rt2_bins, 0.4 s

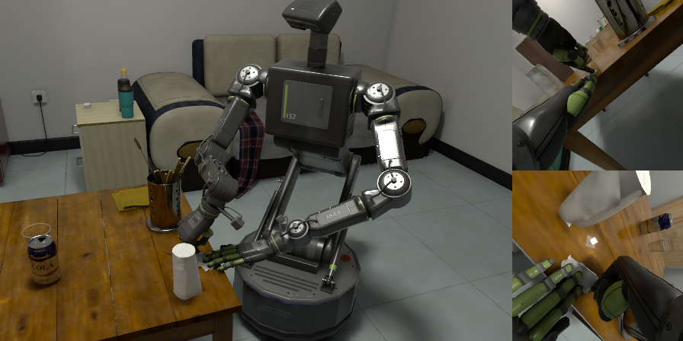R 539 -157 582, -37 -13 -92, 80 -55 -24, 0, tips 21 44 80, 17 48 124, 6 44 74, -10 40 66, -22 39 60. L 506 -49 511, 24 -35 -91, -52 74 -42, 31, tips 55 -104 74, 27 -145 96, 4 -155 100, -18 -146 96, -40 -123 85. Camera 1427 360 1323, -84 -33 -43, -39 92 5

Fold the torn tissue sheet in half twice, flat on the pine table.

0 129 128 129 128 128 128 255 128 128 128 128 128 128 128 128 128 128 128 128 128 128 128 128 128 128 128 128 128 215 128 128 128 128 128 129 129 130 130 129 129 129 128 128 128
